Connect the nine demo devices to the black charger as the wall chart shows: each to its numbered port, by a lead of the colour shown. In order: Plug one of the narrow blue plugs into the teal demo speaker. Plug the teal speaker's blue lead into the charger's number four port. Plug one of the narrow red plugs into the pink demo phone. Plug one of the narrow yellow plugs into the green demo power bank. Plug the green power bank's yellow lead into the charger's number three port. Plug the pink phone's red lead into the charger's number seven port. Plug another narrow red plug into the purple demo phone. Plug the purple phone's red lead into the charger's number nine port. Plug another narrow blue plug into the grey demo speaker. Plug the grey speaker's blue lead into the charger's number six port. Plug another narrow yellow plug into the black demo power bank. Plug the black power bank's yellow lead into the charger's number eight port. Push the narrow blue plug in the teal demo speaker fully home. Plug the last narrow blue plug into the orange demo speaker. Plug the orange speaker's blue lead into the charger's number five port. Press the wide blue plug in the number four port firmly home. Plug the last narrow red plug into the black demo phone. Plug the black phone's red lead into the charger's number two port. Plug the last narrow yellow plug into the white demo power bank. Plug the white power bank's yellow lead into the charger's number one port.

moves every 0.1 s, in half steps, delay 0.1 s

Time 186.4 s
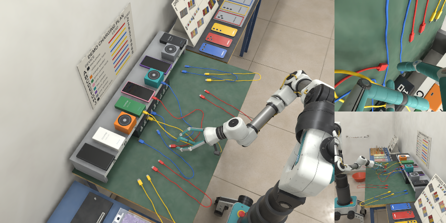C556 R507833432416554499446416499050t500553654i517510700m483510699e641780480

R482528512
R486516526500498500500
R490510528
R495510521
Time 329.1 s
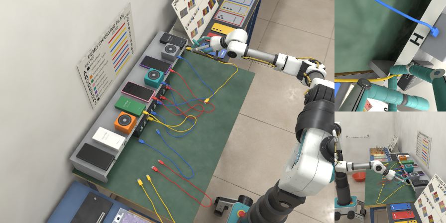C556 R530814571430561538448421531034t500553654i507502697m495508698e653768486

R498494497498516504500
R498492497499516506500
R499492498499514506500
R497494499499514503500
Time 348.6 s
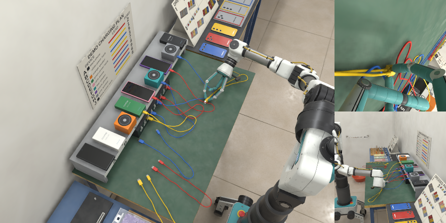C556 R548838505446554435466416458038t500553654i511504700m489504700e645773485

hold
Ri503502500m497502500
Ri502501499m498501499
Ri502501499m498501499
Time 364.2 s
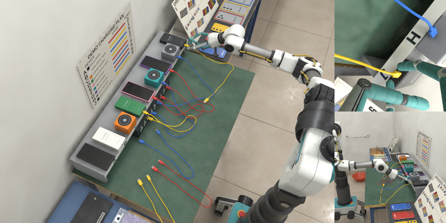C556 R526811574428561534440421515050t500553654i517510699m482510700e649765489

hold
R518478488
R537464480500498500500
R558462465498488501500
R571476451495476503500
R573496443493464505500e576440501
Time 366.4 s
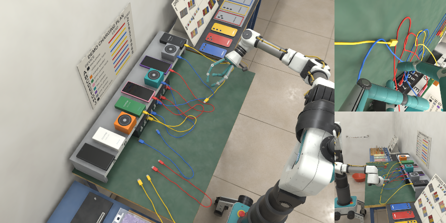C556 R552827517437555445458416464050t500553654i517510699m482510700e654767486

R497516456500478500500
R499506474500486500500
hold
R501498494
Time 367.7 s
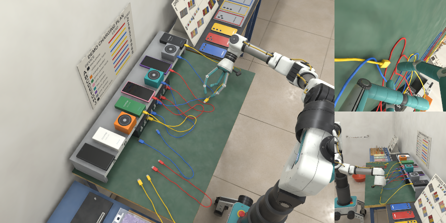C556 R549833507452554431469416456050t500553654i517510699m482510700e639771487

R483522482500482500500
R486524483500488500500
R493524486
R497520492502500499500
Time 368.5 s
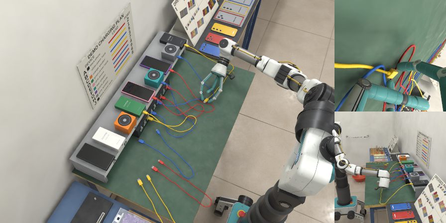C556 R546840504458555427472416453050t500553654i517510699m482510700e632773486

R503496498500508500500
R504496499501508502500
R504496499501510502500
R506498498500510500500
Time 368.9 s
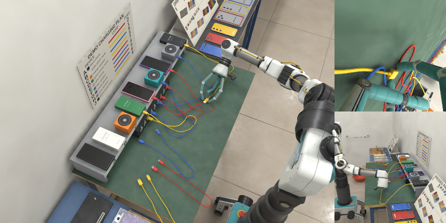C556 R546840505454554430471416454050t500553654i517510699m482510700e635774486

R506496498500510500500
R506496498500508500500
R503496498500508500500
R503496498500508500500
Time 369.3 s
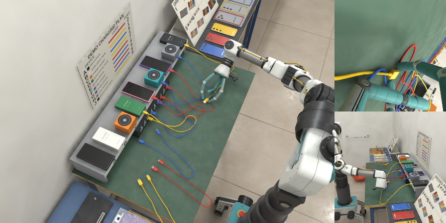C556 R547840505451554432468416456050t500553654i517510699m482510700e639774485

R503498498500508500500
R506498498500508500500
R506498498500508500500
R504496499500508500500
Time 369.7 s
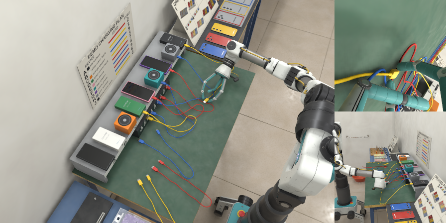C556 R547841505448554434466416458050t500553654i517510699m482510700e643774484

R503496498501506502500
hold
hold
hold
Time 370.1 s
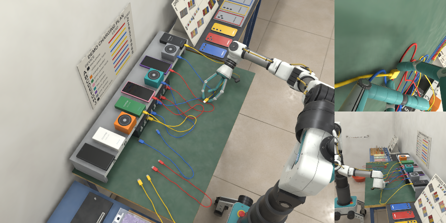C556 R547841506445554436465416459050t500553654i517510699m482510700e645775483

Ri492496500m508495500
hold
hold
Ri494497499m506497499
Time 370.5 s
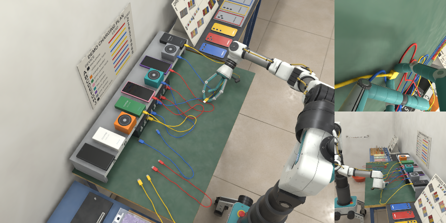C556 R547840506445554436465416459043t500553654i513507700m487507701e645774483

Ri492496498m510495497
Ri489495497m513494496
Ri488495497m514494495
Ri486495496m515495495
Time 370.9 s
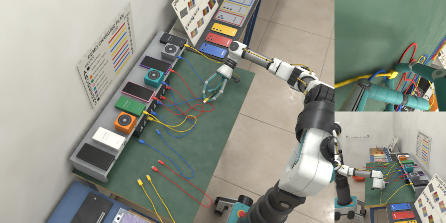C556 R547840506445554436465416459041t500553654i512506701m488506700e645774484

Ri485496495m516496495
hold
hold
hold
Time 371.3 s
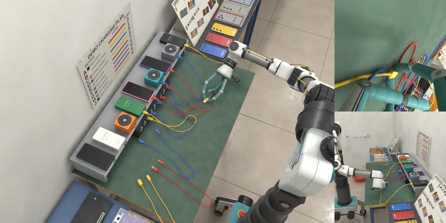C556 R547840506445554436465416459041t500553654i512506701m488506700e645774484

hold
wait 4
R497484492502502499500e507492507
R493468486502504499500
R486462480500514500500
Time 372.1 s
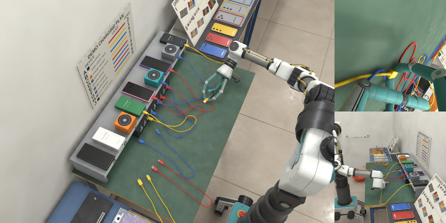C556 R547839505445555437464416459040t500553654i512505700m488505700e647773484

R480464475500522500500
R478468471500528500500
R477470470500530500500
R477472470498532501500
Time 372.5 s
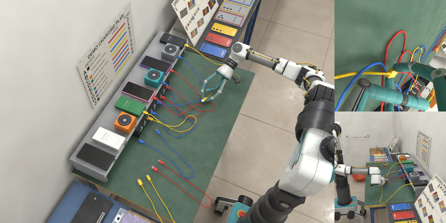C556 R543834502438555444459417463040t500553654i512505700m489505700e657772482

R476472473498534501500
R474472476498534501500
R475474481501534502500
R474476486501536502500e540492485
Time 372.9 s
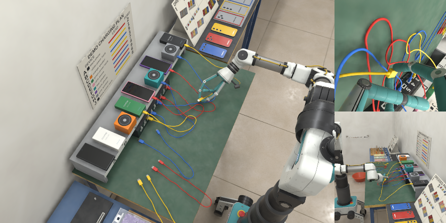C556 R538829499428555458452416473040t500553654i512504700m489505700e666771478

R473476489501538502500
R473476492500538500500
R473478492500538500500
R471478493500538500500
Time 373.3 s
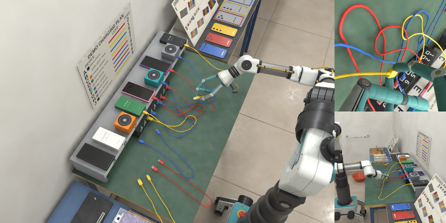C556 R532826499421555475447417483040t500553654i512504700m489505700e672769476

R470476491499538503500
R469476490499538503500
R468478493501538502500
R466482497501538502500
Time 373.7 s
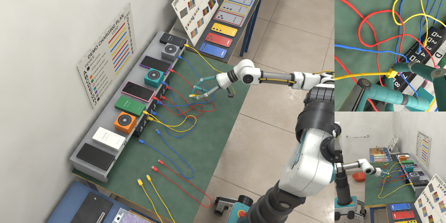C556 R527823500417555493445417496040t500553654i512504700m489505700e672777469

R465490502501538502500
R462498509501538502500
R462504512501536502500
R459508514500536500500
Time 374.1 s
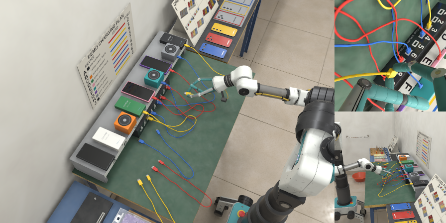C556 R521822502417555511446416508040t500553654i512504700m489505700e663793455

R456510513500536500500
R447520514502532499500
R438528516502528499500
R434534514503520501500
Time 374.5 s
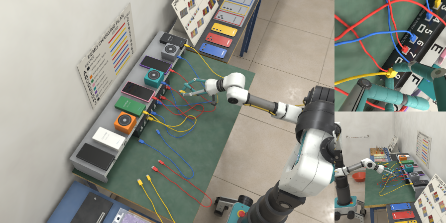C556 R513825506421555527448416518040t500553654i512504700m489505700e647804443

R435534508501514502500
R442530501
R451524495
R468516495
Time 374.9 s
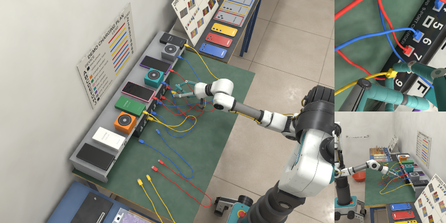C556 R502831508423554533450416522040t500553654i512504700m489505700e634808439

hold
hold
hold
hold
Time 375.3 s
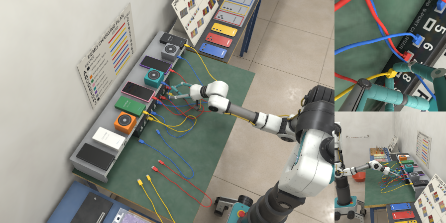C556 R499832508423554534450416522040t500553654i512504700m489505700e632808438

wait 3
R501498497
hold
hold
R496498498499502498500
R490496500499504496500
R487496502498504494500
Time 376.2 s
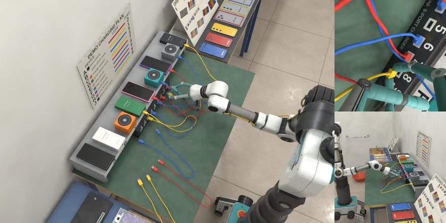C556 R498833508424555534450417523040t500553654i512504700m489505700e631808438

R487496502
R489496502
R492498503
R492498503
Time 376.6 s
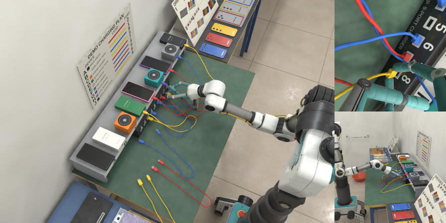C556 R496833509425557535448418524040t500553654i512504700m489505700e628808439

R492500503
R492498503
R489496502
R488496503
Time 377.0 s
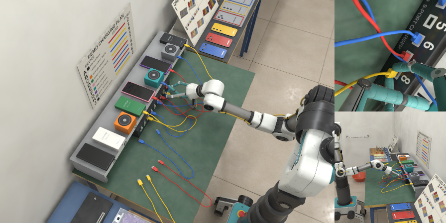C556 R495833510425557535448418524039t500553654i512503700m488504700e627808439

R488496503
R489496502
R493496500
R499498498
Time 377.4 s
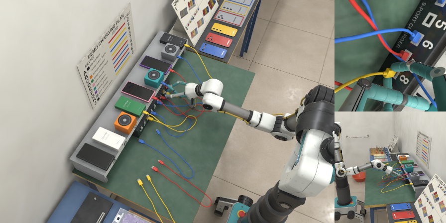C556 R494833510425557535448418524039t500553654i511501699m488502700e625807440

R504498495
R504498495
hold
hold
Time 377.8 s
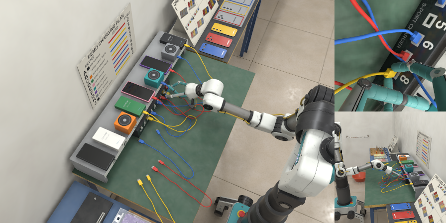C556 R495833510425557535448418524039t500553654i511502699m488503700e626808439

Ri505503500m495503500
Ri508504500m492504500
Rm493504499
Ri504503500m496503500
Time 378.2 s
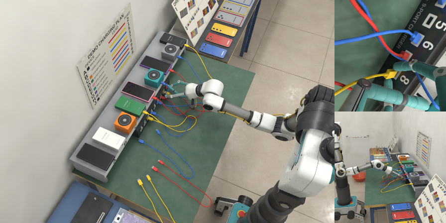C556 R494833510425557535448418524048t500553654i517505699m481506700e626808439

Ri500502500m502501500
Ri498502501m503500500
Rm503500500
Rm502501500
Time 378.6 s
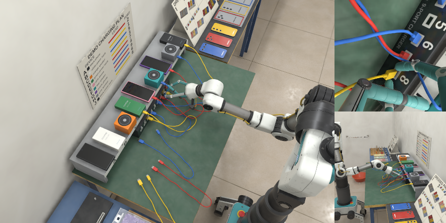C556 R494833510425557535448418524046t500553654i515507700m483507700e626808439

Ri500501500
hold
hold
R512498497500498500500
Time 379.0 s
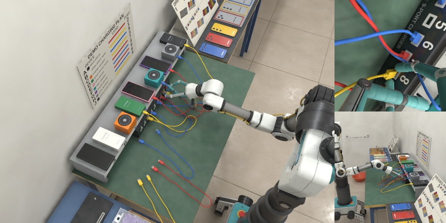C556 R495833510425557535448418524046t500553654i515508700m484508700e626808439

R524502496499494498500
R529504497499492498500
R525506497
R515506497500496500500
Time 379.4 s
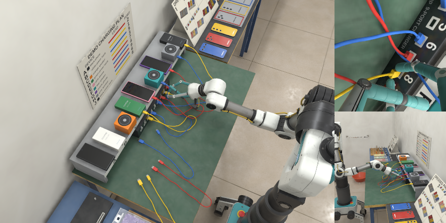C556 R498834510425558532447418523046t500553654i515508700m485509700e631807442

hold
hold
hold
Ri495498500m503499501
Ri493497498m507496498
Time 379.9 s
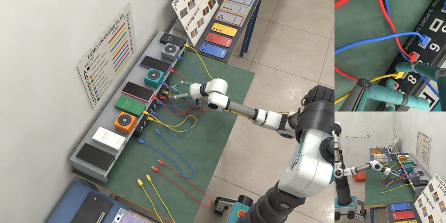C556 R499835509424557531447418522046t500553654i515508700m485509700e632807442

Ri493496498m507496498
Ri493496497m507496497
Ri493497497m507496497
hold
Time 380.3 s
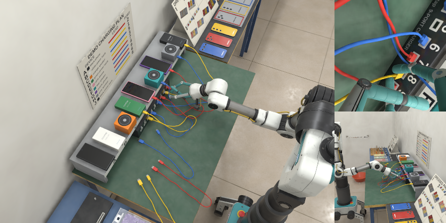C556 R499834509424557531447418522038t500553654i510504698m489505699e632807442

Ri493498498m508498498
Ri493499498
hold
hold
R501496497500502500500
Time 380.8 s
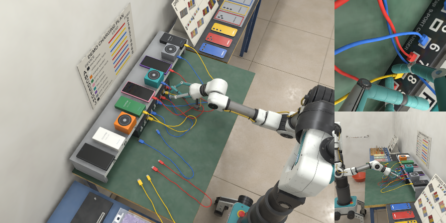C556 R499834509424558531447418522038t500553654i510504698m489505699e632807442

R499496496
R498494494500504500500
R500494493500504500500
R499494491500506500500
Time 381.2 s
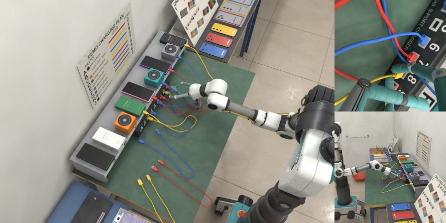C556 R499834509425558532447418523038t500553654i510504698m489504699e632807441

hold
R497496492500504500500
R498496494502504499500
R495494496
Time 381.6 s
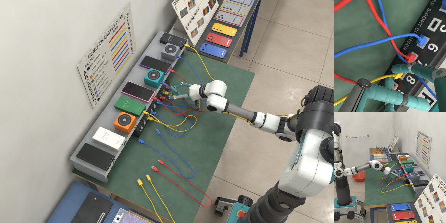C556 R499834508426558534448418525038t500553654i510504698m489504699e630808438

R489492498501502502500
R486492500
R485492503
R483492504500500500500i494502499m508503499
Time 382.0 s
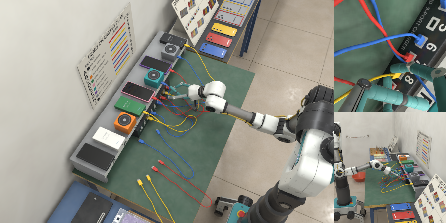C556 R498833509426558535448418525037t500553654i509500697m488500698e628808438

R481490504i495504499m508505499
R479490505i495506500m507507500
R478490503501500502500m504507501
Ri496509501m503509502
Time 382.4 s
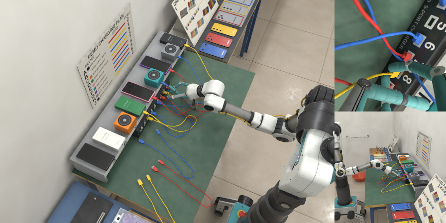C556 R496833509427558535448419525037t500553654i510498697m489497697e626808438

Ri496507501
hold
hold
R496498501
R503502498
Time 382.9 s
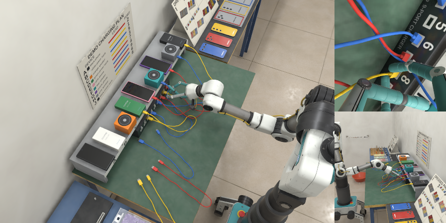C556 R496833509427558536448419525037t500553654i509498697m488497697e626808438

R511506495
R515506494
R511504495
Ri495499498m504501499
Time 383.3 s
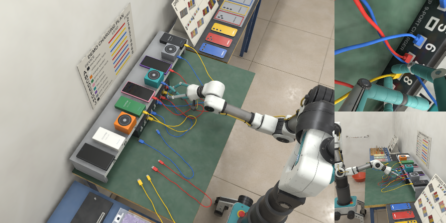C556 R497834509426558536448418525038t500553654i509505699m489505700e628808437

Ri495496498m504500499
hold
Ri495497498m504501500
Ri498502500m502505501
